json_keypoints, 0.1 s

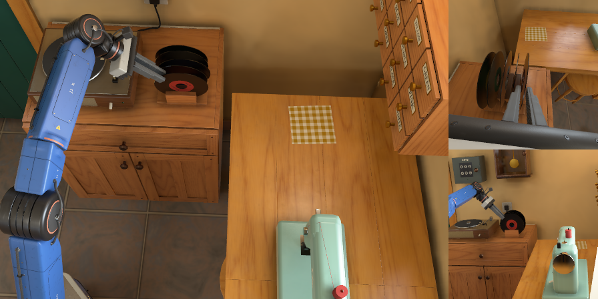R 1052 296 959, 50 -42 -75, -71 -70 -9, 13. Camera 631 -438 2131, 30 32 -90, 73 -68 1
{"arm": {"points": [991.3, 347.0, 1049.5, 1063.7, 308.0, 960.6, 1040.0, 284.8, 957.7]}}

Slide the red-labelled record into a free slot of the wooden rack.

{"arm": {"points": [971.1, 361.9, 1081.4, 1043.6, 322.9, 992.5, 1019.9, 299.7, 989.6]}}
